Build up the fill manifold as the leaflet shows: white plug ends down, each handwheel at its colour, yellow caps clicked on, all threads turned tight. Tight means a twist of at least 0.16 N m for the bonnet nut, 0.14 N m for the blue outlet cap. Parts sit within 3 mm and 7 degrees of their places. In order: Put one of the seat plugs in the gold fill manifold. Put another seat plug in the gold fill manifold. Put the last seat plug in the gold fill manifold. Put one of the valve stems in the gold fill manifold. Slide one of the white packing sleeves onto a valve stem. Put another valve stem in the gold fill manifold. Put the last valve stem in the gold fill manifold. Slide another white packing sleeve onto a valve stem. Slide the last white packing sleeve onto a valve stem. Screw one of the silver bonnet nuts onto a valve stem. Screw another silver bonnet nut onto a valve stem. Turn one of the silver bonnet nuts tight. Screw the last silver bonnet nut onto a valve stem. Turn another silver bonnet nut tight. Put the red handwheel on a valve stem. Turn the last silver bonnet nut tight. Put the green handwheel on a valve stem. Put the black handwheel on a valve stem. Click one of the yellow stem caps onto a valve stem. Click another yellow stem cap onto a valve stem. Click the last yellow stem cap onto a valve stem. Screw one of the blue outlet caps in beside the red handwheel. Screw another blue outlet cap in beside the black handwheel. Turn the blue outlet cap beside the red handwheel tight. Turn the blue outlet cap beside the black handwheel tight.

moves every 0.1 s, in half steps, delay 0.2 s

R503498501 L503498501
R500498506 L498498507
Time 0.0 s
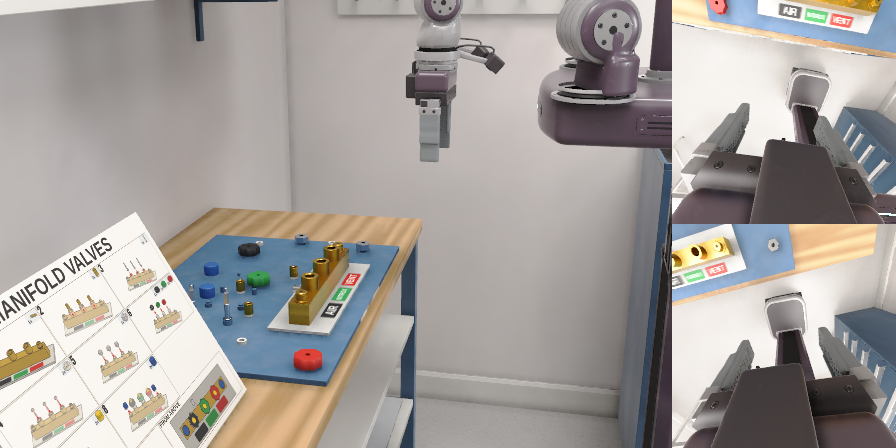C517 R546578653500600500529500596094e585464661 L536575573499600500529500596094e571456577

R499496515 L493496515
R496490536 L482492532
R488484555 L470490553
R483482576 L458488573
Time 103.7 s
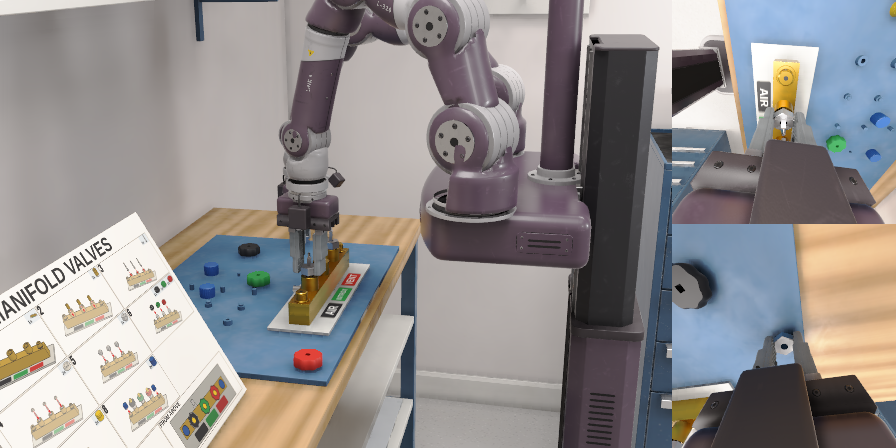C517 R478644678500600500524500597027e511528660 L485628584499600500407499537029e508506567

L503500497500618500500
L503500497500616500500
L503500497500616500500
L503500497500618500500
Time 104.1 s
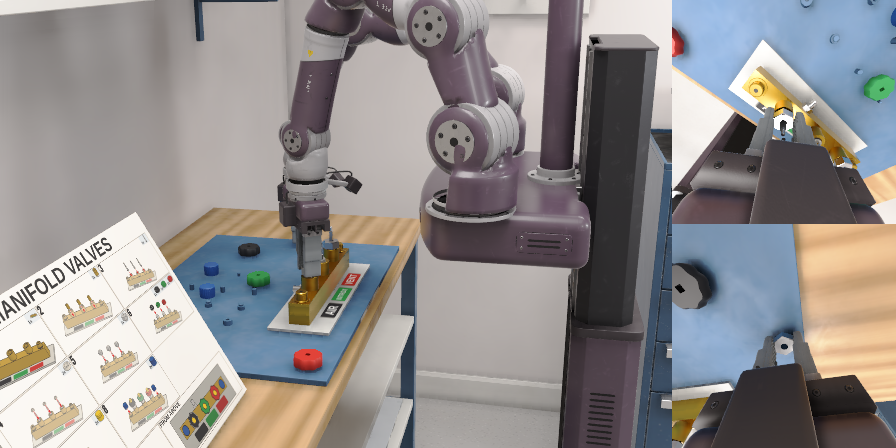C517 R478644678500600500524500597027e511528661 L485628584499600501480499598028e508506567

L503500495500618500500
L501500496498618501500
L501500496498616501500
L501500496500616500500
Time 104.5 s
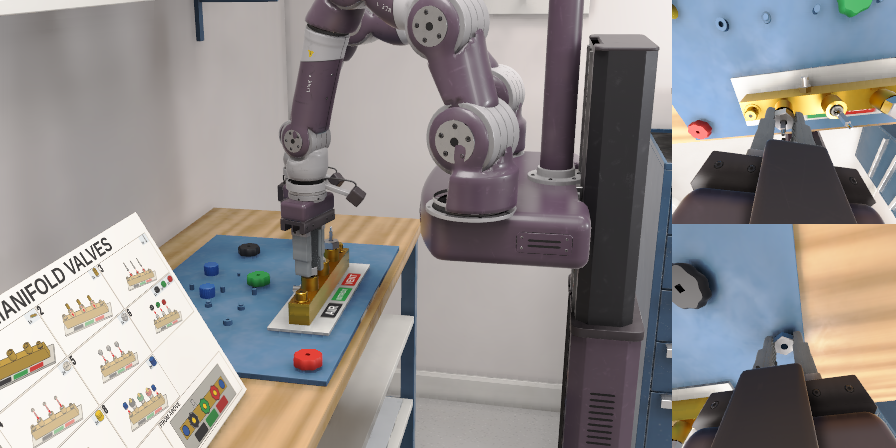C517 R478644678500600500524500597027e511528661 L485628584499600501562500579026e508506567

L501500496500618500504
L501500496500618500500
L501500496500616500500
L501500496500618500500
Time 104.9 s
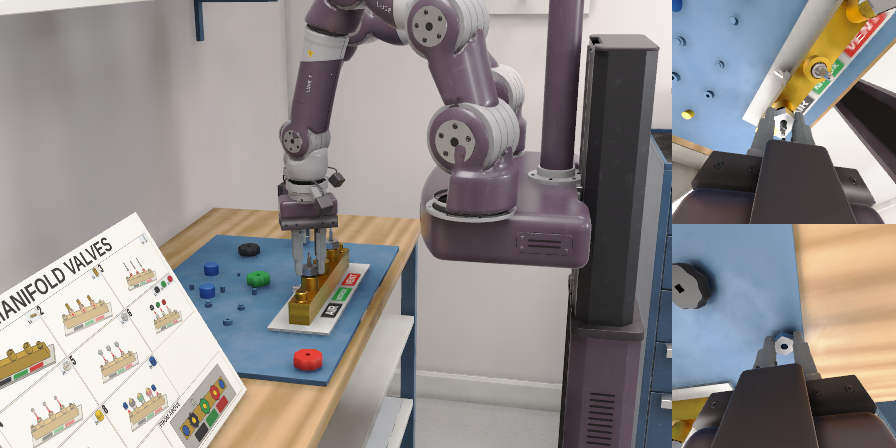C517 R478644678500600500524500597027e511528661 L485628584500600501599500515026e508506567

L501500496500618500500
L501500496500618500500
L501500496500616500500
L501500496500616500500
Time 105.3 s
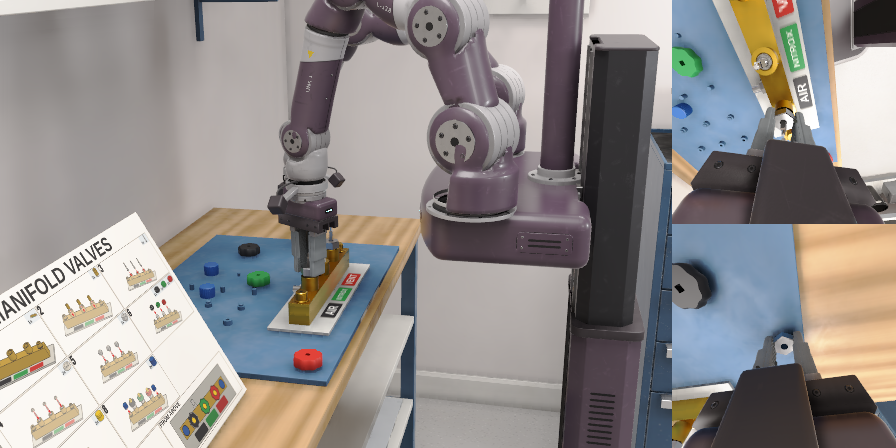C517 R478644678500600500524500597027e511528660 L485628584500600501567501426026e508506567

L501500496500610500500
L501500496500570500500
L501500496500518500511
L501500496500458500500
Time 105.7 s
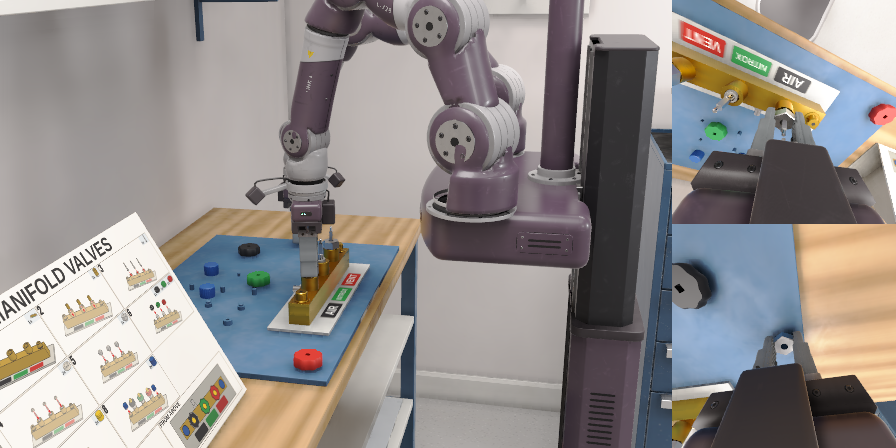C517 R478644678500600500524500597027e511528660 L485628584500600500498500400026e508507567

L501498497500412500500
L502498499500390500500
L502498499500386500500
L501498497498388501500
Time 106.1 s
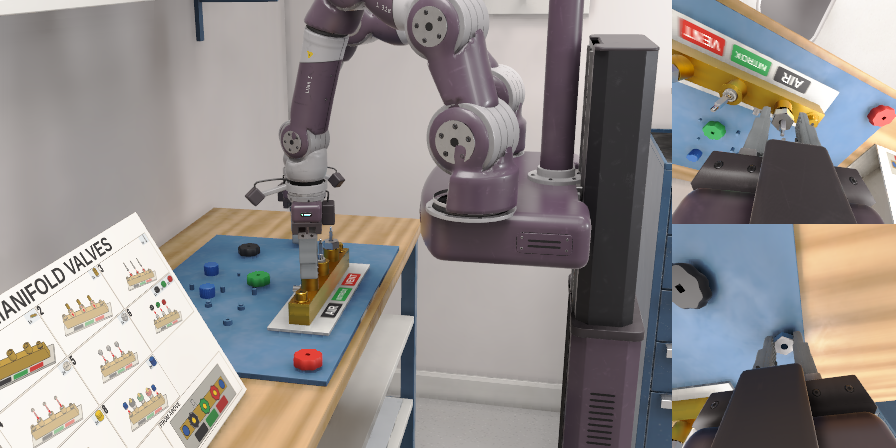C517 R478644678500600500524500597027e511528661 L485628584500600500510500400037e508507567

L501498497498388501500
L502500499500388500500
L502500499501386502500
L501498497500386500500
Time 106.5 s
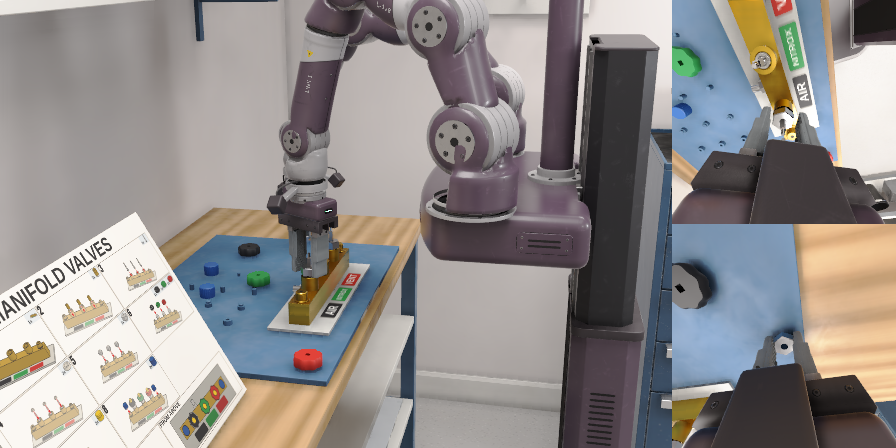C517 R478644678500600500524500597027e511528660 L485628584500600500581500441037e508506567

L501498497500388500500
L501498497500388500500
L502498499500388500500
L502498499500388500500
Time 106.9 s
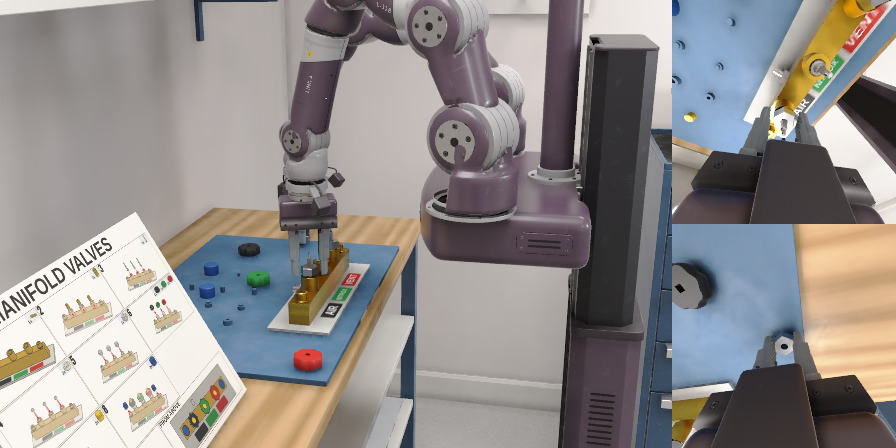C517 R478644678500600500524500597027e511528660 L485628584500600500599500511037e508507567

L502500499500388500500
L501500497500388500500
L501498497500388500500
L501498497500386500500
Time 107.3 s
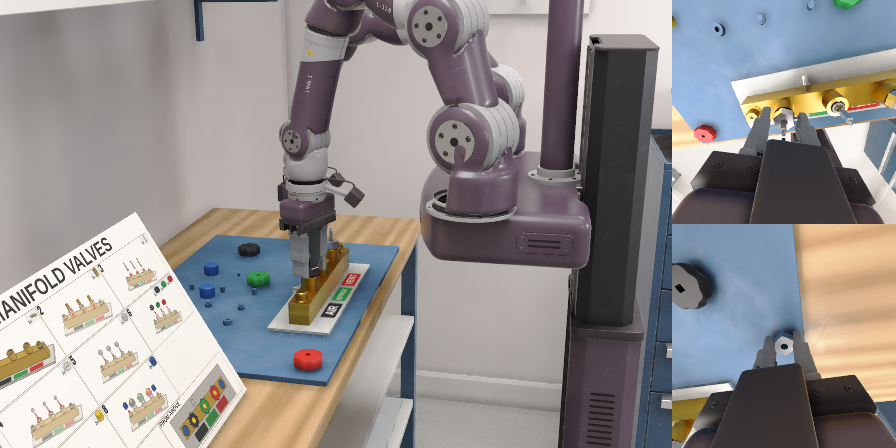C517 R478644678500600500524500597027e511528660 L485628584500600500550500587037e508507567

L502498499501388502500
L502498499501388502500
L501498497500396500500
L501500497500434500500
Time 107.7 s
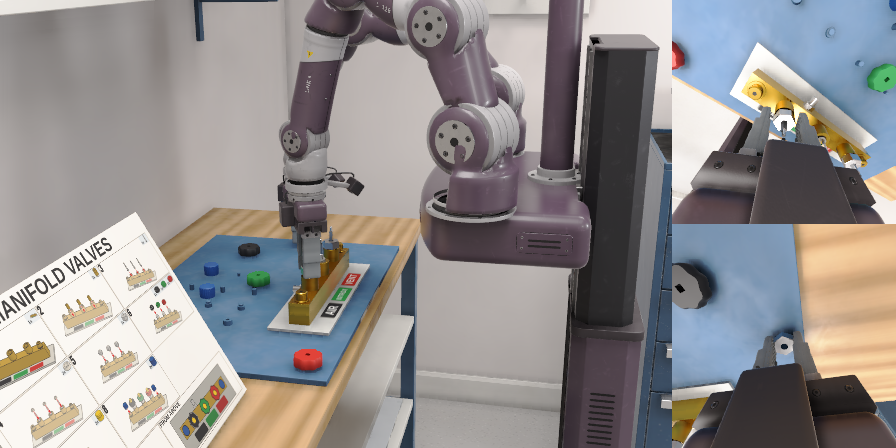C517 R478644678500600500524500597027e511528661 L485628584499600500469500595037e508507567

L501500497500484500485
L504498499502544499500
L503498497502588499500
L503498497500608500500
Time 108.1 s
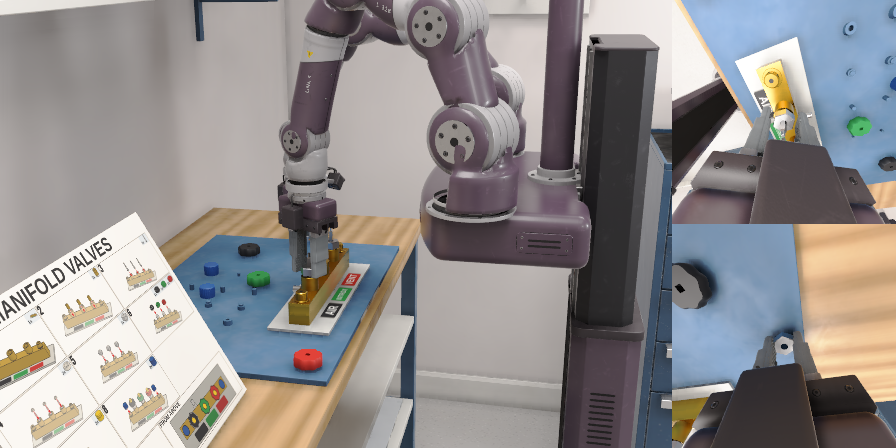C517 R478644678500600500524500597027e511528660 L485628584500600500428500570027e508507567

L503498497500614500494
L503498497500616500500
L503498497500614500500
L503498497500614500500
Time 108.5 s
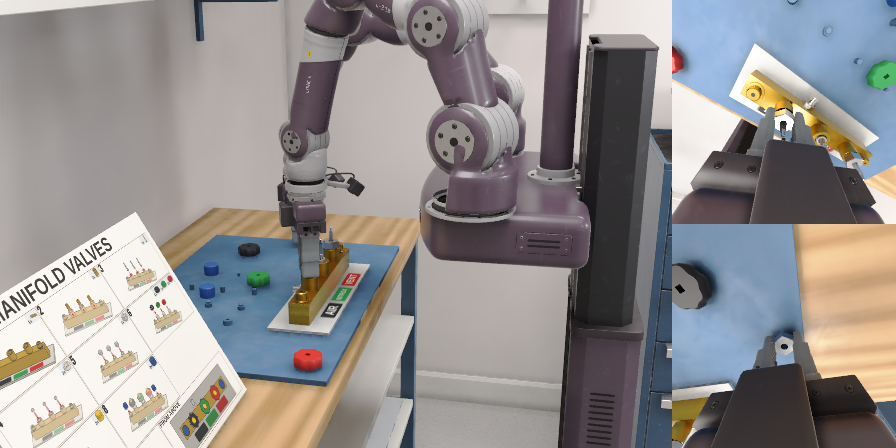C517 R478644678500600500524500597027e511528661 L485628584500600500493500600026e508507567

L503498495500614500500
L503498495500614500500
L503498495500614500500
L503498495500614500500
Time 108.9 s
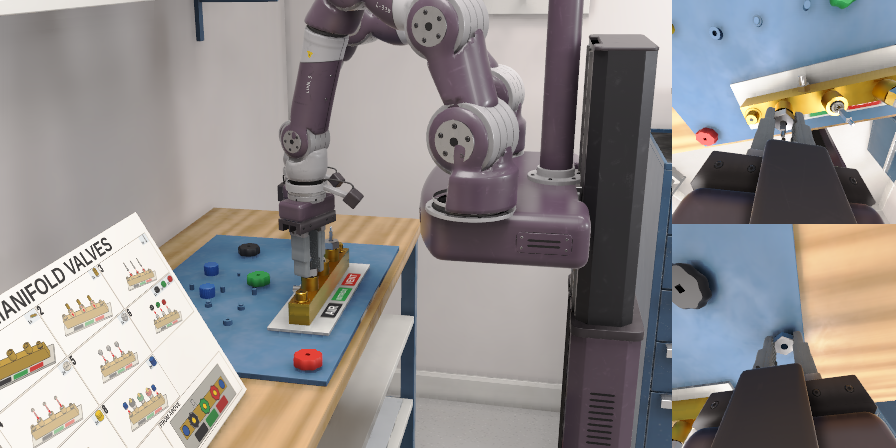C517 R478644678500600500524500597027e511528661 L485628585499600500569500572026e508507567

L503498495500614500500
L503498495500614500500
L502498493500612500500
L500498494500612500500
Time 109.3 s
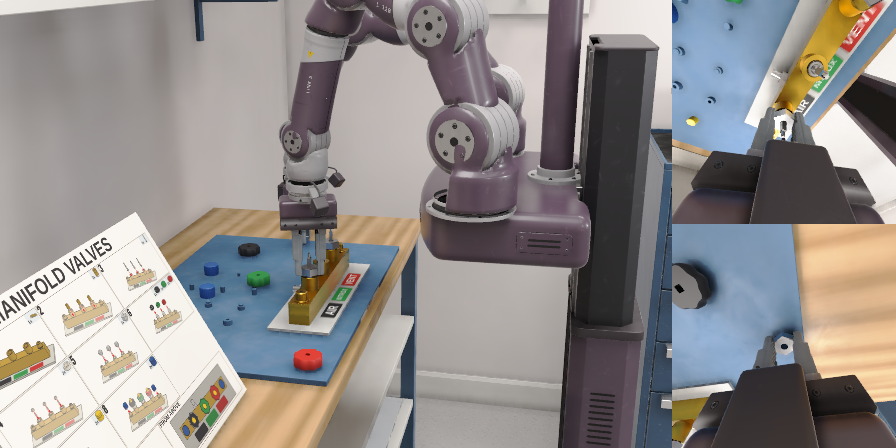C517 R478644678500600500524500597027e511528660 L485628585499600500600501507026e508507567

L500498494500614500500
L501498496500614500500
L501498496500614500500
L501498496500614500500
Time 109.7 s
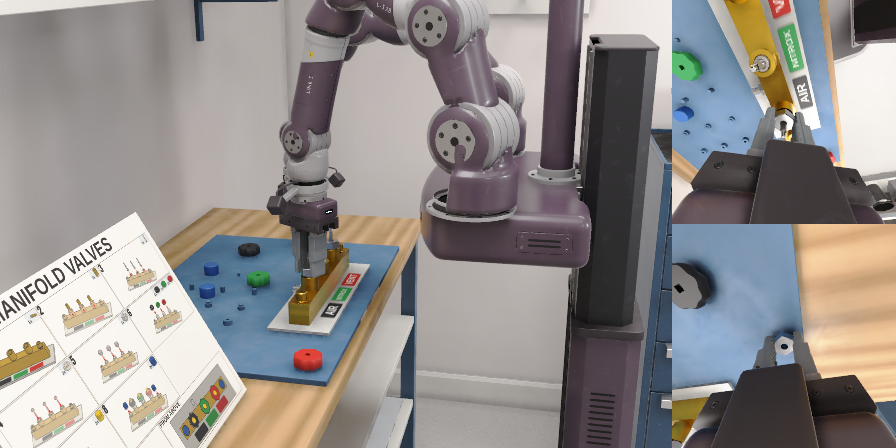C517 R478644678500600500524500597027e511528660 L485628585499600501565501424026e508507567

L501498496500606500500
L499498496500566500500
L499498496500526500500
hold
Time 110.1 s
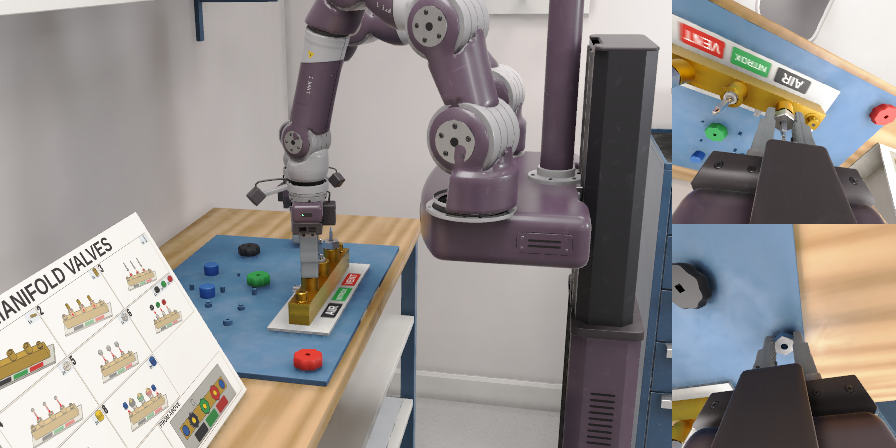C517 R478644678500600500524500597027e511528660 L485628584499600501488500401026e508507567

hold
L499498496500454500511
L499498496500406500500
L501498497500388500500
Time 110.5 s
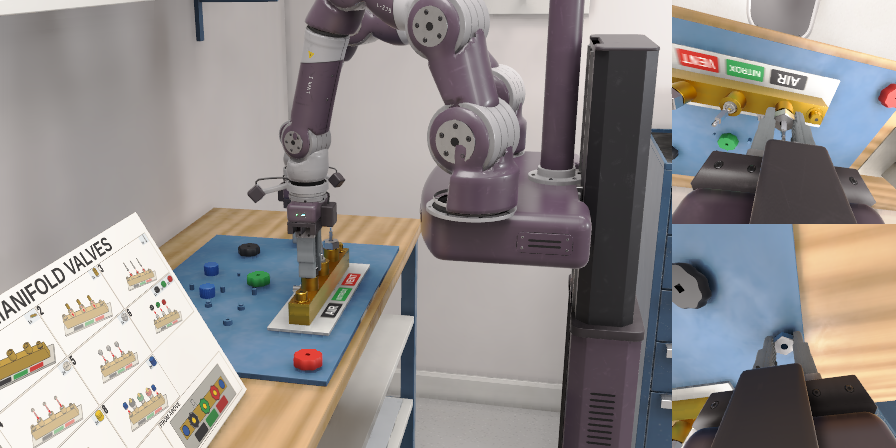C517 R478644678500600500524500597027e511528661 L485628584500600501477500403026e508507567

L501498497500388500500
L502498499500386500500
L502498499500386500500
L502500499500388500500
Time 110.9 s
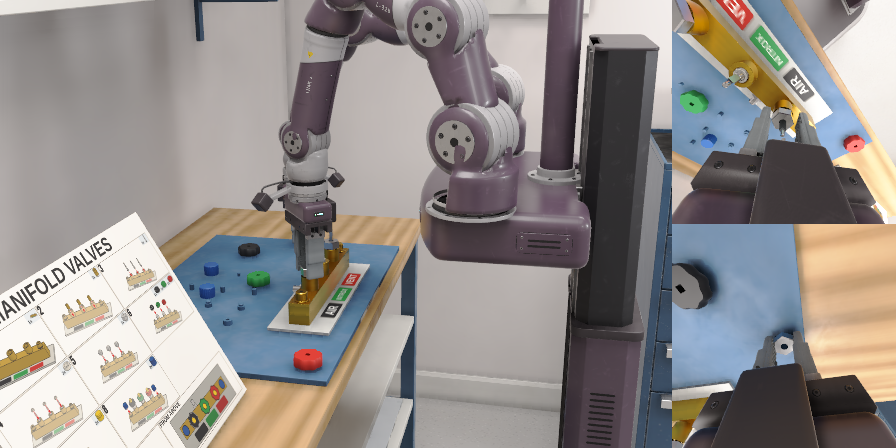C517 R478644678500600500524500597027e511528660 L485628584499600501550501413037e508507567

L501500497500388500500
L501498497500388500500
L501498497500388500500
L502498499500388500500
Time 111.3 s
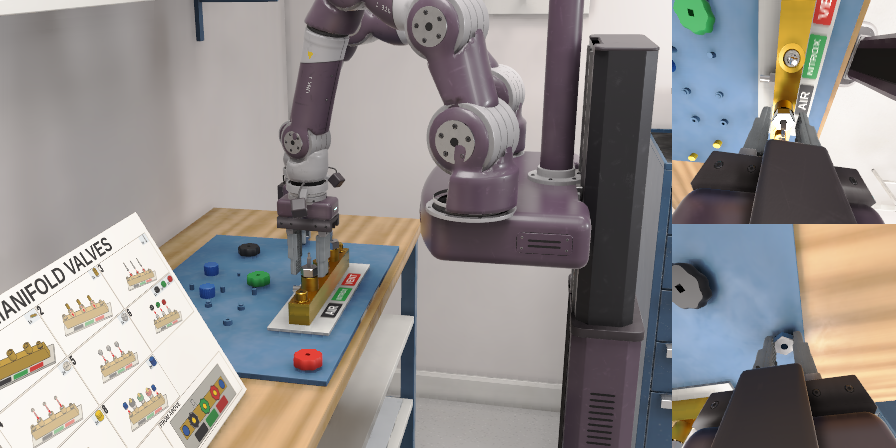C517 R478644678500600500524500597027e511528661 L485628584499600501598501479037e508507567

L502498499500388500500
L501498497500388500500
L501500497500388500500
L502500499500388500500
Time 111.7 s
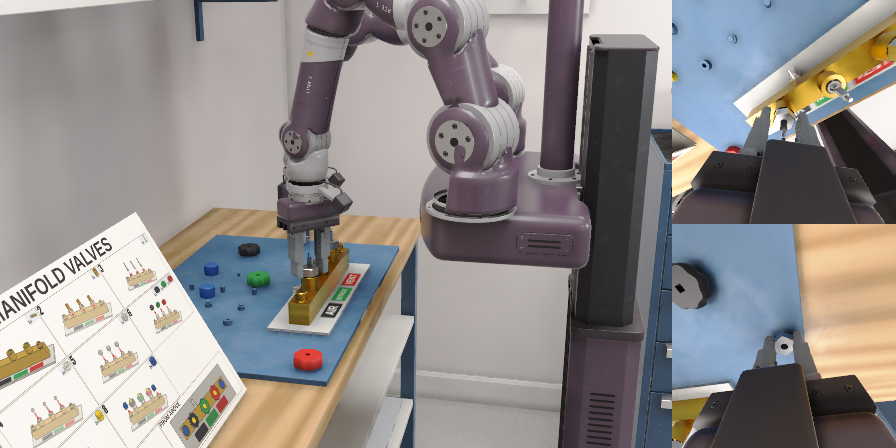C517 R478644678500600500524500597027e511528660 L485628584499600500581501559037e508507567

L502498499502388499500
L503498497502388499500
L503498497500388500500
L501498497500386500500
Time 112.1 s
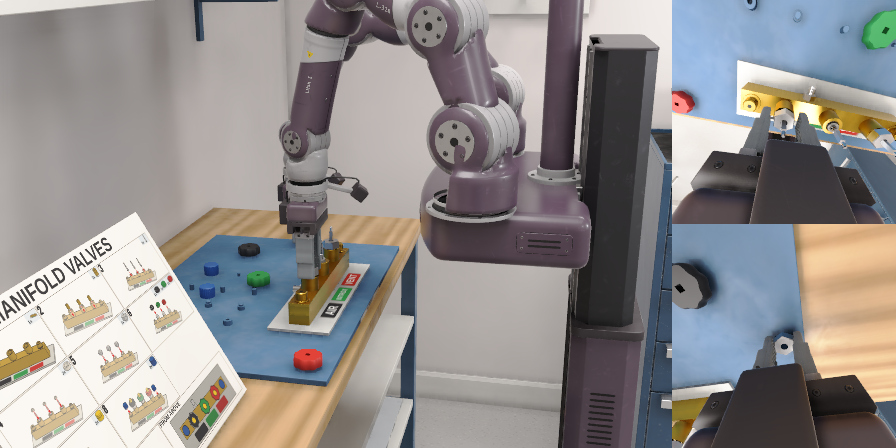C517 R478644678500600500524500597027e511528660 L485628584499600500510500599037e508507567

L502498499500394500500
L502500499500434500500
L502500499500484500485
L501498497500544500500
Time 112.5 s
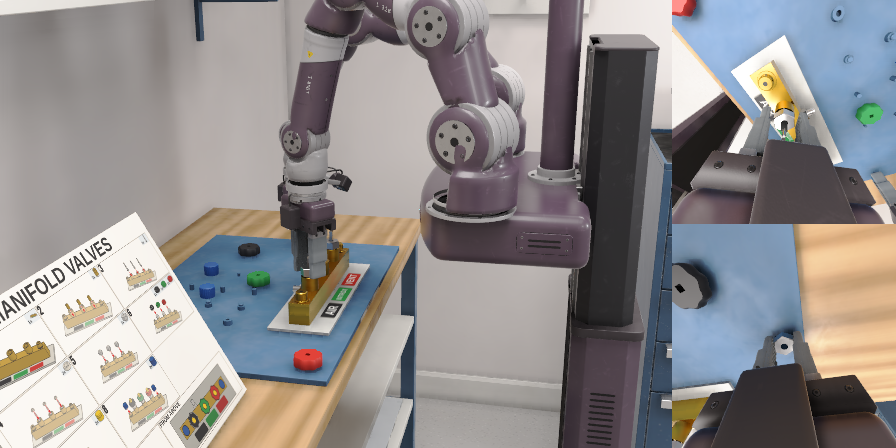C517 R478644678500600500524500597027e511528661 L485628584500600500434500576037e508507567

L503498497500588500500
L501498497500608500500
L503498497500614500494
L503498497500614500500
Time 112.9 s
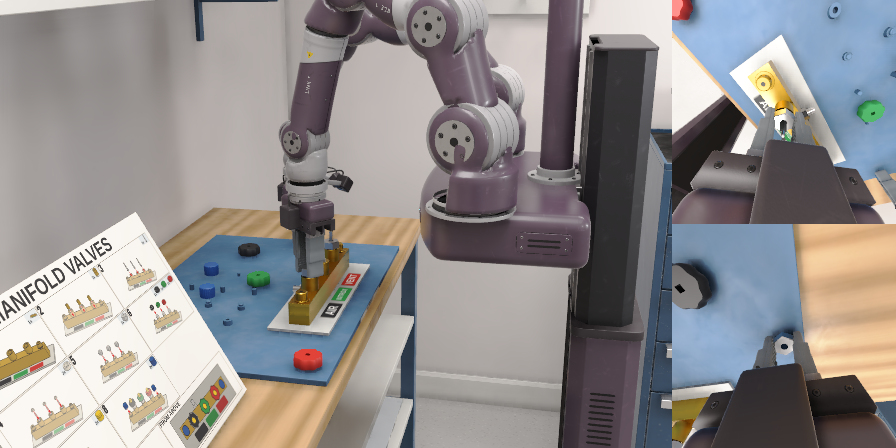C517 R478644678500600500524500597027e511528661 L485628584500600500453500588027e508507567

L503498497500614500500
L503498497500612500500
L503498495500612500500
L503498495500612500500
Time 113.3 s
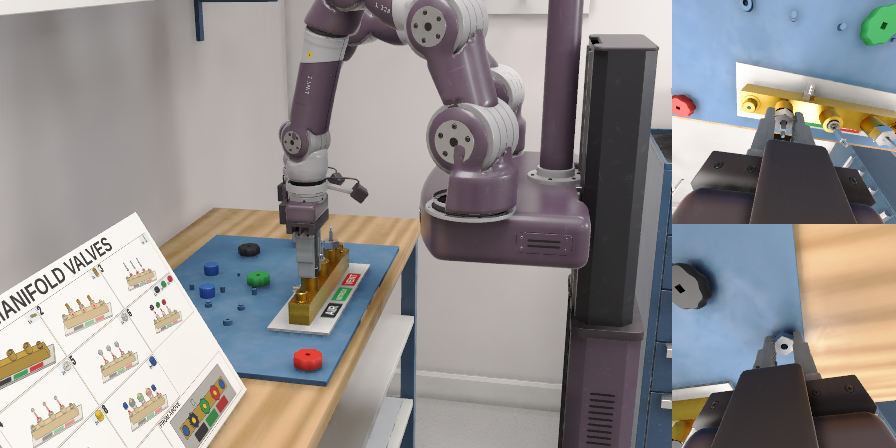C517 R478644678500600500524500597027e511528661 L485628584499600500535500594026e508507567

L503498495500612500500
L503498495500614500500
L503498495500614500500
L501498496500612500500
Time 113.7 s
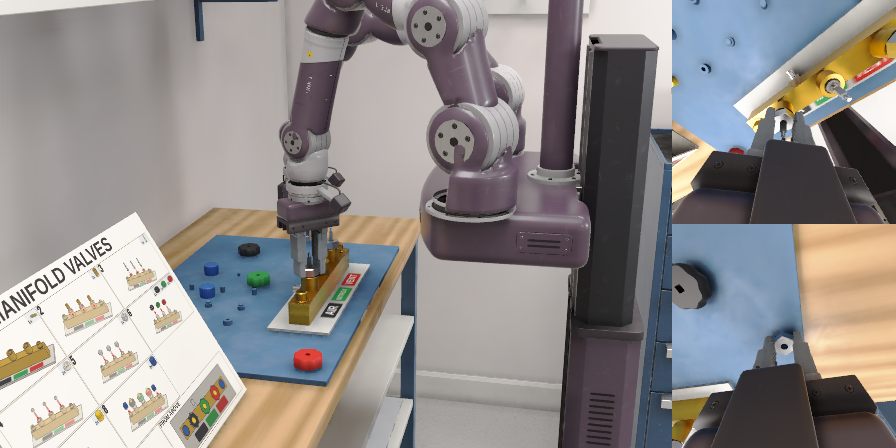C517 R478644678500600500524500597027e511528661 L485628585499600500593501538026e508507567

L501498496500612500500
L501498496500612500500
L501498496500612500500
L501498496500612500500
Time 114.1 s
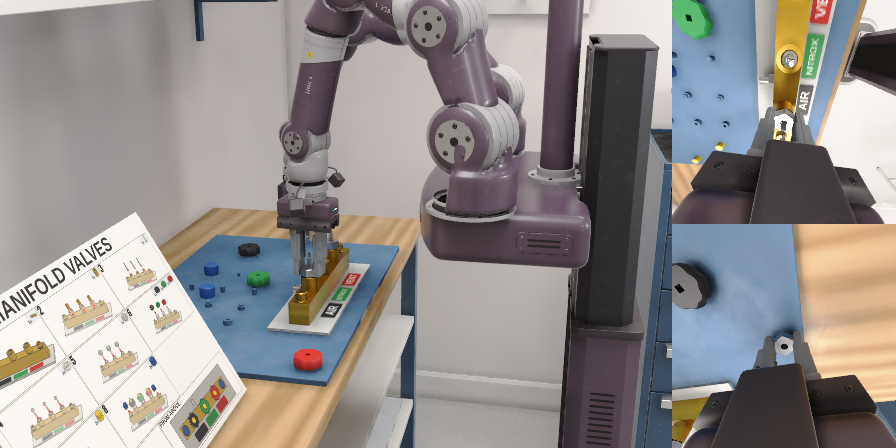C517 R478644678500600500524500597027e511528661 L485629585499600501590501456026e508507567

L501498496500614500500
L501498496500614500500
L501498496500604500500
L501498496500566500500
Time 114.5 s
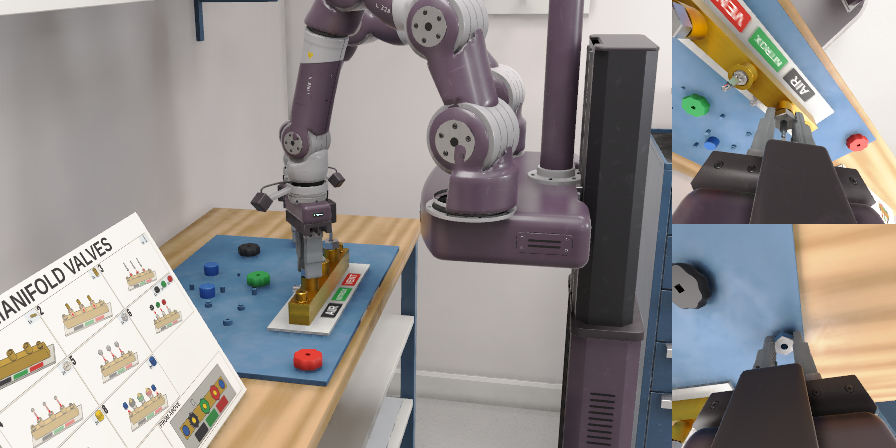C517 R478644678500600500524500597027e511528660 L485629584499600501527501404026e507507567

L501498496500516500511
L501498496500458500500
L501498497500412500500
L501498497500390500500
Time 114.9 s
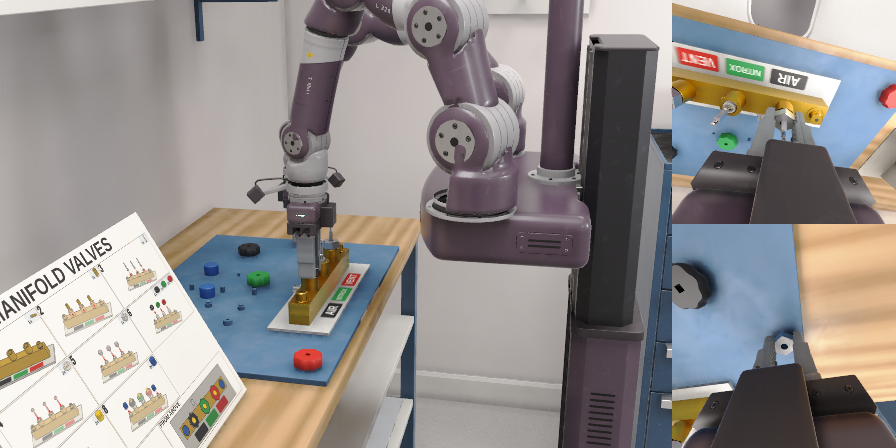C517 R478644678500600500524500597027e511528660 L485629584500600501478501402026e507507567

L502498499498386501500
L502498499498386501500
L502498499500388500500
L501500497500388500500
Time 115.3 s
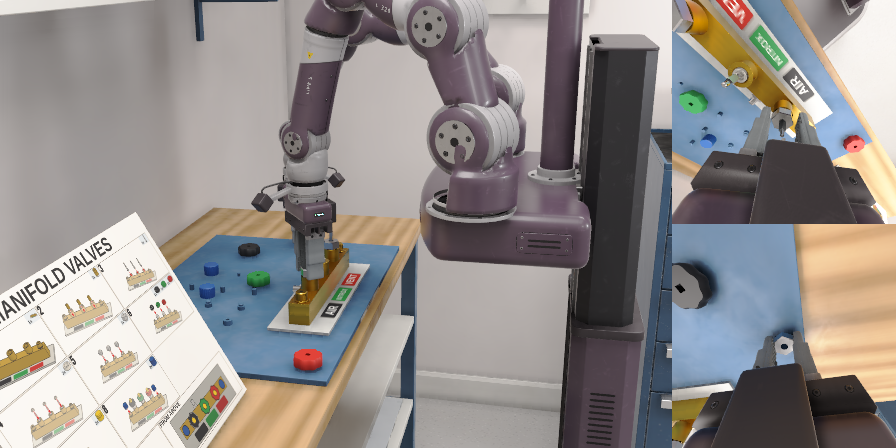C517 R478644678500600500524500597027e511528660 L485628584499600500550500413037e508507567

L501500497500386500500
L501498497500388500500
L501498497500388500500
L502498499500388500500
